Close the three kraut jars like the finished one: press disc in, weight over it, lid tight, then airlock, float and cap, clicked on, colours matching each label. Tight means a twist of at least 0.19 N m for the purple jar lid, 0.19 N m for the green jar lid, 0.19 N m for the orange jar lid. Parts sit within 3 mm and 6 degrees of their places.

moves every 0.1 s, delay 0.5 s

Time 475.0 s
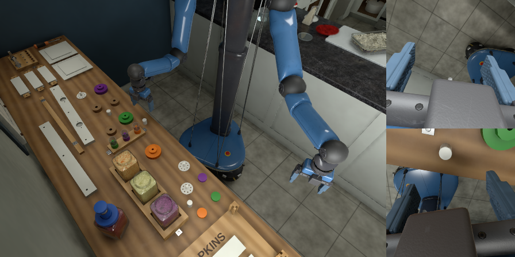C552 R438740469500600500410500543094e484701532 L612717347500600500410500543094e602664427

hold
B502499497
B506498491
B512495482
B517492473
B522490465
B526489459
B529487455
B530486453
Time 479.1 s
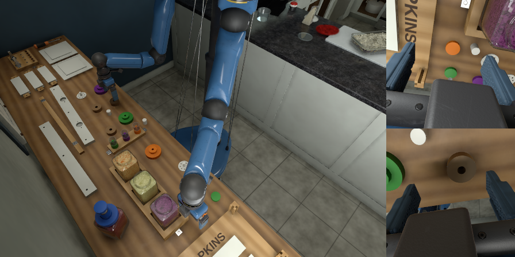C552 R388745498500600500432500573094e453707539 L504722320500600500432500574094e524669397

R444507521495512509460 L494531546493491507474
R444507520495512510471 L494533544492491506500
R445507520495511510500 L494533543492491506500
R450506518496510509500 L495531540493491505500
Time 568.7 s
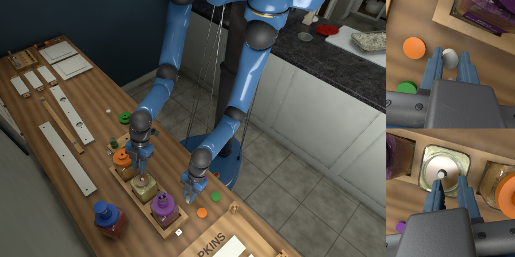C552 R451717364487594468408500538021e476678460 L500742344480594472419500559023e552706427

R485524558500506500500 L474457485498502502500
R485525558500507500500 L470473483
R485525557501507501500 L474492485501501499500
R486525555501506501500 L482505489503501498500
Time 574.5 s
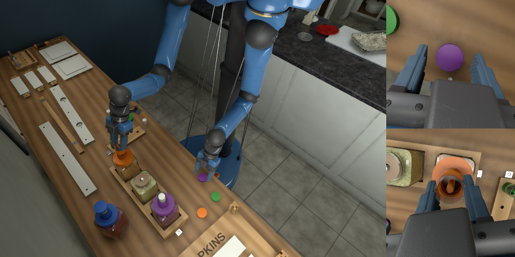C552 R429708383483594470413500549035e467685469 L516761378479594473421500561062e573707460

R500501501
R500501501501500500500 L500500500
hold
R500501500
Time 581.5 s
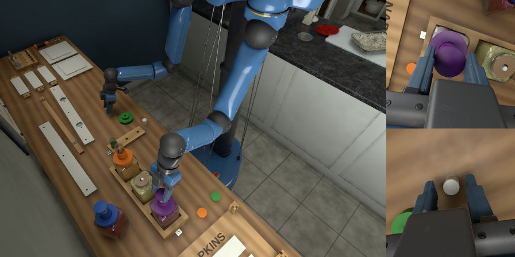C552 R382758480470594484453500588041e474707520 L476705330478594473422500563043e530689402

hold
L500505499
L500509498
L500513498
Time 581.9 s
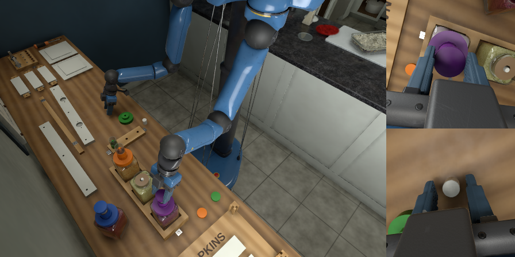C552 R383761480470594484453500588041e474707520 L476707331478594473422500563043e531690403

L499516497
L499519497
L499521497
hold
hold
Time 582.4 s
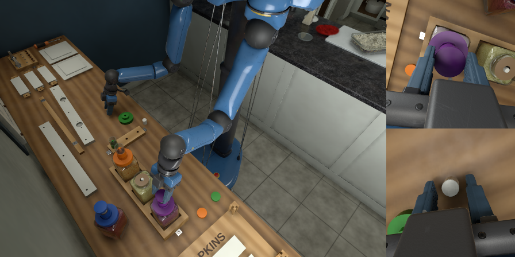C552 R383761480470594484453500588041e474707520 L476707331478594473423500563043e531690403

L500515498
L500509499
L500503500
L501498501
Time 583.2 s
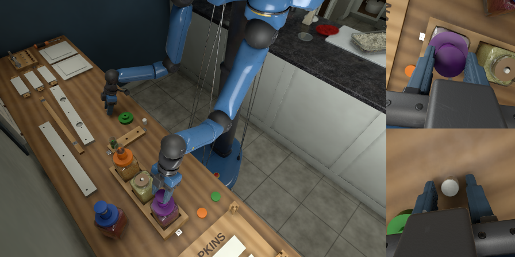C552 R383761480470594484453500588041e474707520 L476707330478593472422500563043e531690403

L500499500
hold
hold
R500500501500501500479 L501499501500501500513
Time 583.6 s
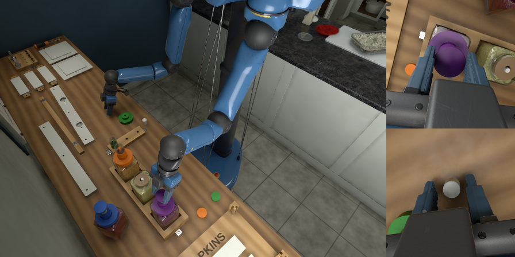C552 R382761480470594484453500588041e474707520 L476707330478594473422500563043e531690403

hold
hold
hold
L500500500
hold
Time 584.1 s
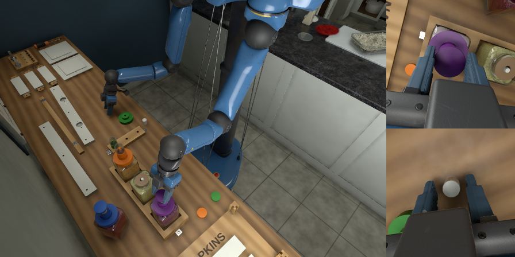C552 R383761480470594484453500588041e474707520 L476707330478594473422500563043e531690403

hold
hold
hold
hold
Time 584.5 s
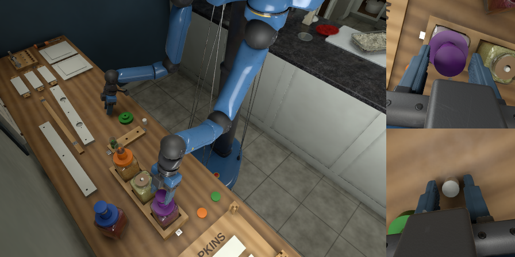C552 R383761480470594484453500589029e474707520 L476707331478594473423500564056e531690403

R501486499 L502488501
R502472497500499500500 L506478501500499500506
R507464486500497500500 L519482502
R513461472500496500500 L533494504500498500500
R519463460500494500500 L541508505500497500500
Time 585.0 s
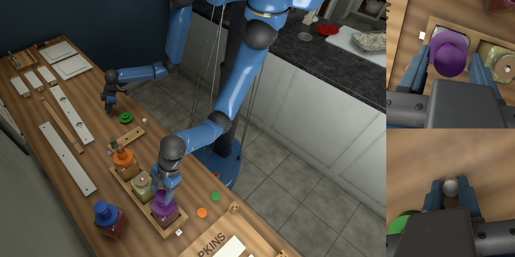C552 R383761480470594484453500588023e474707520 L476707330478594473423500564056e531690402

R523467453500492500500 L543521505501497500500
R524469451500491500500 L535537504501496500500
R523470450500491500500 L525550503500496499500
R523470450499491499500 L521555503500496499500
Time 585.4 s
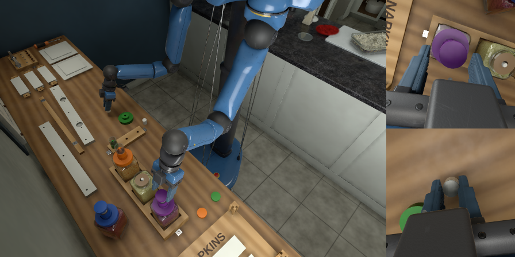C552 R385748476470594483451500587023e474707518 L482700331478594473422500563062e534691402

R523470450499491499500 L520555503500496500500
R523470450500491500500 L520555503500496500500
R524469450500491500500 L520555503500496500500
R524469450499492499500 L520553503499496500500
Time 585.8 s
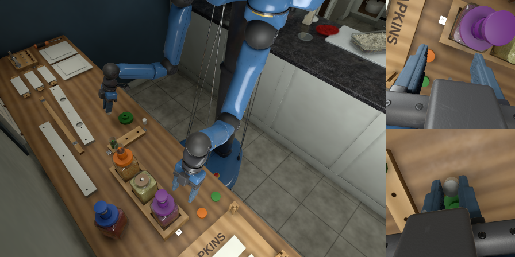C552 R393735458471594481442499582023e472706513 L497709333479594473419499559062e542697408

R524469450499492499500 L518549503499496500500
R524469450500491500500 L512539502
R523469450500491500500 L507526501500499500500
R523470450500491500500 L503513501
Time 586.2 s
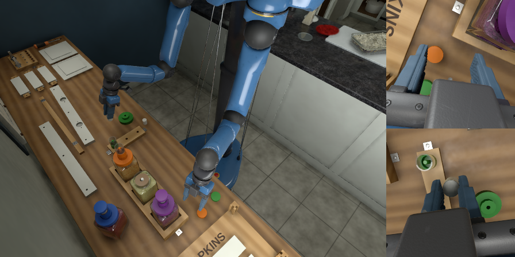C552 R404722435475594477432499573023e468702501 L506734334482594472416500554062e550703419

R524471451500491500500
R523476454499492500500
R520485459499493500500
R514500472
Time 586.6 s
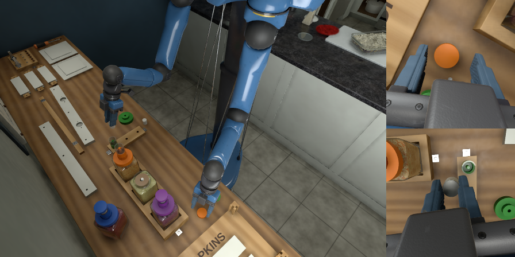C552 R415708413478594474423500563023e464695485 L514756335483594470413500550062e555706426

R508511484499498500500
R503510494
hold
hold
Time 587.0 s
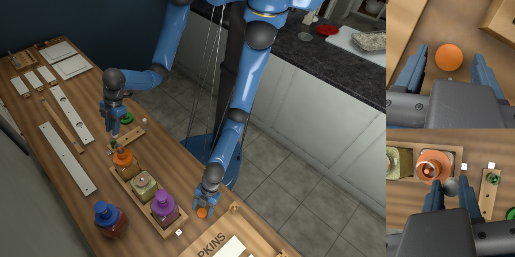C552 R426695389482594471414500552023e465681466 L515759335483594470413500549062e555706427

hold
R500503500 L500506500
R500507500 L500512500
R500512501 L500512500
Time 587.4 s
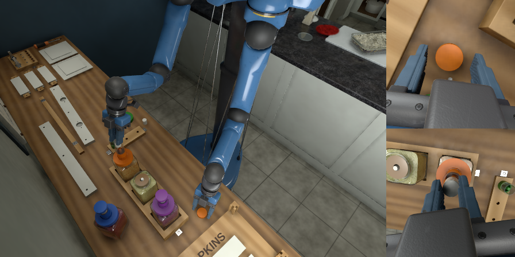C552 R429698382483594470413500549023e466680465 L515759335483594470413500549062e555706427

R500516501 L500508500
R500514501 L500507500
R500508501 L500506501
R500503500
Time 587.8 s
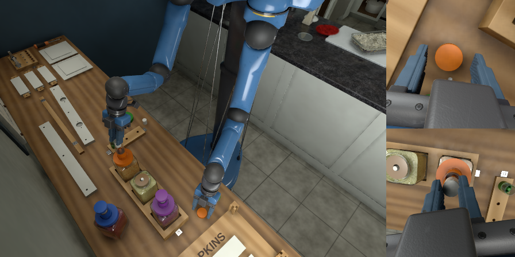C552 R429698382483594470413500549023e466681465 L515760335483594470413500549062e555706427

hold
hold
R500500500500500500509 L500500500500500500468
hold
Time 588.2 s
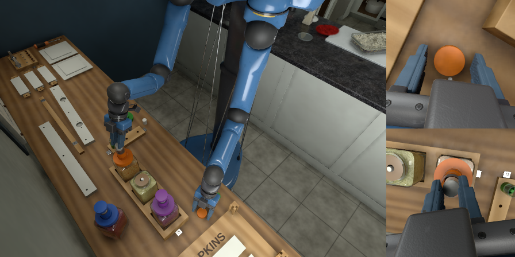C552 R429704382483594470413500549023e467683467 L514765335483594470413500549062e555706426

hold
hold
hold
hold
hold
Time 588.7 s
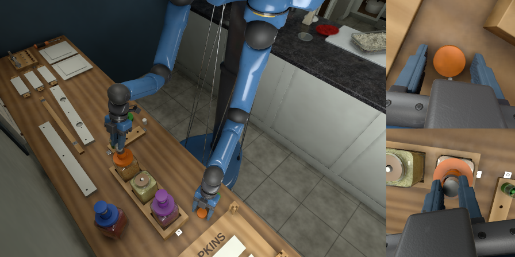C552 R429705382483594470413500549023e467683468 L515766336483594470413500549062e555706427

hold
hold
hold
R500497501500500500530 L500498500
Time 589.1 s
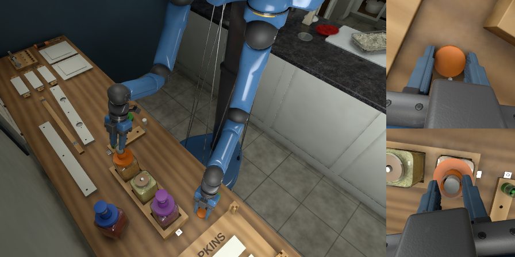C552 R429705382483594470413500549032e467683468 L514766336483594470413500549043e555706427

R500488504 L500487500
R498481509501499499500 L499474501
R495488521502496499500 L490463506500502500500
R492501534503492499500 L479455512500504500500
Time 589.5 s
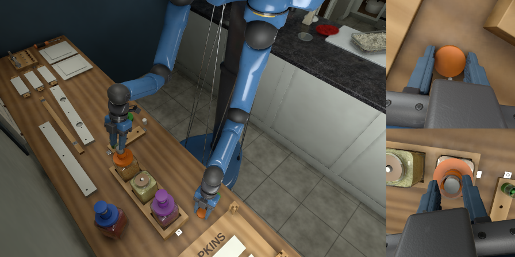C552 R429705382483594470413500549032e467683468 L514766336483594470413500549043e555706427

R490515544504490498500 L469455517500506500500
R488524550505489497500 L462458521500508500500
R488530551506488498500 L459460522501508500500
R489532549506487498500 L459462522501508500500
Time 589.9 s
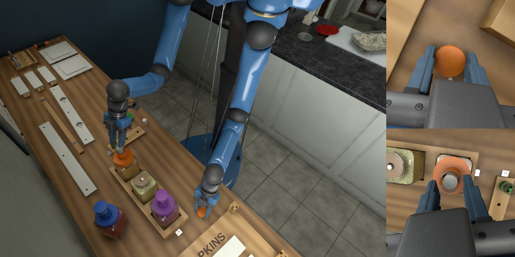C552 R429701384484594470413500549042e466682467 L514760336483594470413500549043e555706427

R490533548505487499500 L458464522500509500500
R489533549505488500500 L456468523500509500500
R489532549506488500500 L454471525501508500500
R489532549507487499500 L453473526501508501500
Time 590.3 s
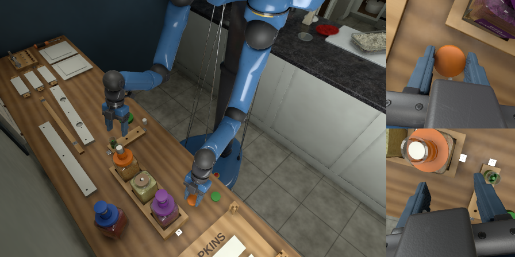C552 R425706402490596474406500535062e464690478 L502741342481594471418500557043e552706426

R489533549508487499500 L453474526500508501500
R489532549507488500500 L452475526500508500500
R489532548506488500500 L452475525500508500500
R489532548506488501500 L453475525500509500500
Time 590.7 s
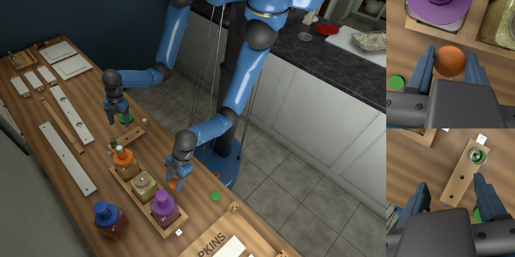C552 R420721424496598480401500516062e465699493 L483725352478594474426501567043e543703423

R490530546506488501500 L453475526500509500500
R492527540505489501500 L453476526500508501500
R494523530504493501500 L457480524500507501500
R496519518503496501500 L464487520501506500500
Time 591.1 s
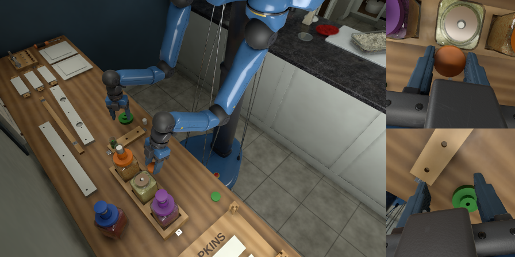C552 R415735446501599490400500497062e469703505 L462713364475594477434500575043e531698421

R498510508 L475500513501504500500
R500503502 L487512506500502501500
L496511502
hold
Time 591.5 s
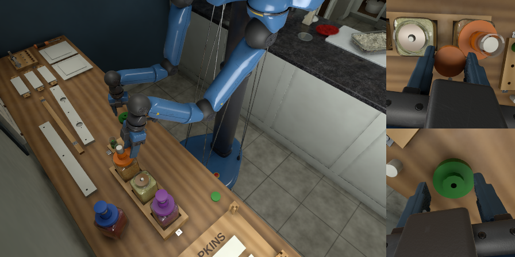C552 R410749466501600498402501479062e473706513 L440702376472594481445501583043e516690420

hold
hold
R500506500 L500502500
R500513500 L500505500
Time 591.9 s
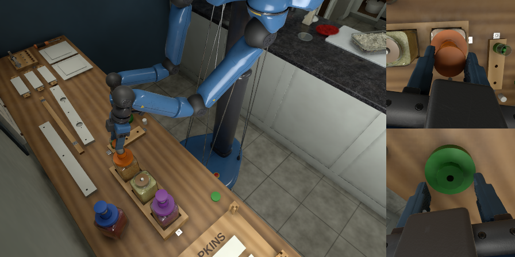C552 R409754471500600500403500475062e475707515 L428702382471594483450500587043e509686421

R500514500 L500507500
R500510500 L500507500
R500508500 L501506500
R500506500 L501506500
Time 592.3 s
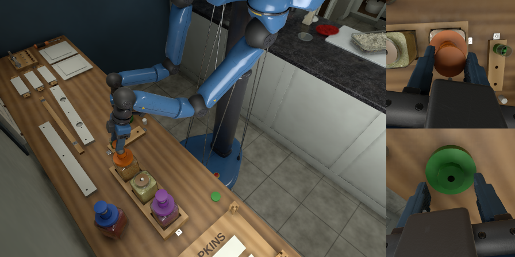C552 R409754471500600500403500475062e475707515 L429703382470594483450500587043e509686422

R500503500
L500501500
hold
hold
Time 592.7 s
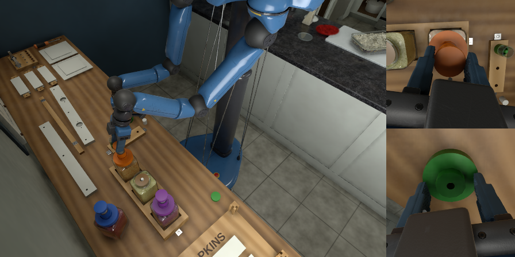C552 R409760471500600501403500475062e475707516 L428705382470594483450500587043e510687422

L500504500
L499508499
R500500500 L499511499
L498514498
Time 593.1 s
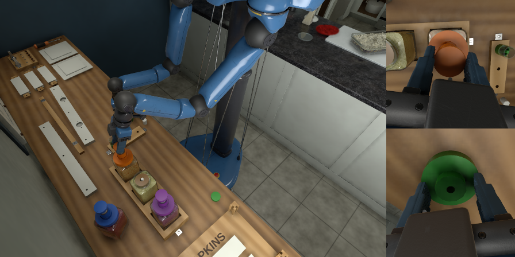C552 R409761471500600500403500475062e475707516 L428707382470594483450500587043e511687422

L498517498
L498519498
hold
hold
L499513498
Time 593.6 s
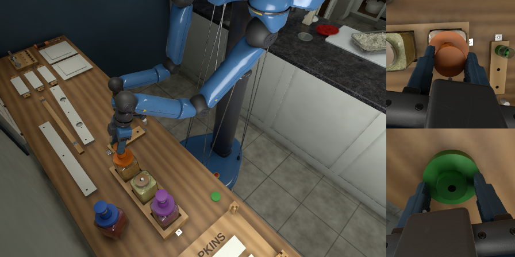C552 R410761471500600500403500475062e475707516 L428707382469594482450500587043e511687422

L500508499
L500502500
L501498500
L501497500
hold
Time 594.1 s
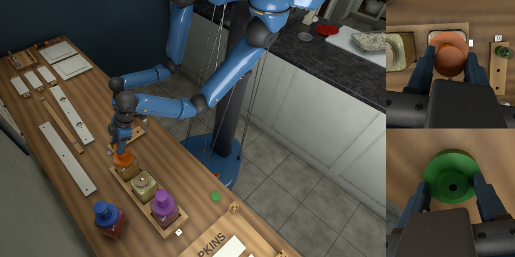C552 R410761472500600500403500475062e475707516 L428707382469593482450500587043e511688422

hold
L500498500
L500499500
R501500500500500500464 L501499500500500500513
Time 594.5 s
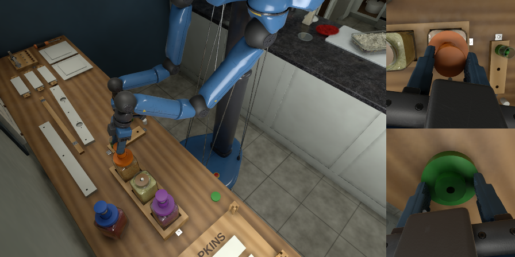C552 R409762471500600501403500475062e475707516 L428707382470594483450500587043e511688422

hold
hold
hold
hold
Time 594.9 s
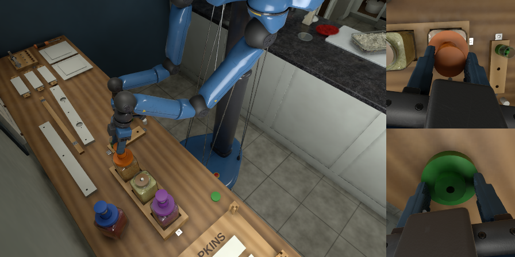C552 R409761471500600500403500475062e475707516 L428707382470594483450500587043e511688422

hold
hold
hold
hold
